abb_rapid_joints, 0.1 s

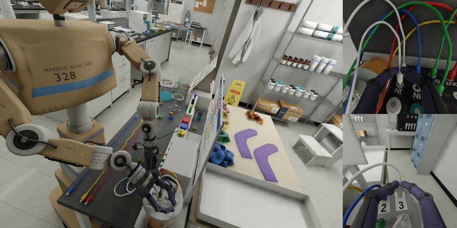R joints 50 3 -67 49 12 -33 145, 676 -84 180, 90 13 -42, 14 -99 0, 2, tips 0 -9 146, 0 9 147. L joints 81 -8 -122 54 -44 -4 87, 509 28 89, 32 -16 -93, -30 92 -26, 2, tips 0 9 146, 0 -9 147. Torso joints 617. Base. Camera 748 -362 752, -38 73 -57, 82 54 16
T_ROB_R: MoveAbsJ [49.7,2.8,-67.3,49.1,12.3,-32.8,145.2], vmax, fine, tool0;
T_ROB_R: g_MoveTo 1.9;
T_ROB_R: Set_thumb [0.0,-9.3,146.0];
T_ROB_R: Set_index [0.0,9.2,146.6];
T_ROB_L: MoveAbsJ [81.1,-7.5,-121.7,53.7,-43.7,-4.1,87.3], vmax, fine, tool0;
T_ROB_L: g_MoveTo 1.6;
T_ROB_L: Set_thumb [0.0,8.9,146.1];
T_ROB_L: Set_index [0.0,-9.3,146.5];
Set_torso [617.5];
Set_base [0.0,0.0,0.0];

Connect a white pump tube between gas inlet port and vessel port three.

T_ROB_R: MoveAbsJ [49.8,2.0,-67.3,47.3,12.4,-31.7,145.3], vmax, fine, tool0;
T_ROB_R: g_MoveTo 0.0;
T_ROB_R: Set_thumb [0.0,-3.7,143.8];
T_ROB_R: Set_index [0.0,1.0,143.4];
T_ROB_L: MoveAbsJ [80.7,-8.0,-122.0,51.9,-43.4,-3.3,86.5], vmax, fine, tool0;
T_ROB_L: g_MoveTo 0.0;
T_ROB_L: Set_thumb [0.0,3.2,143.7];
T_ROB_L: Set_index [0.0,-0.9,143.2];
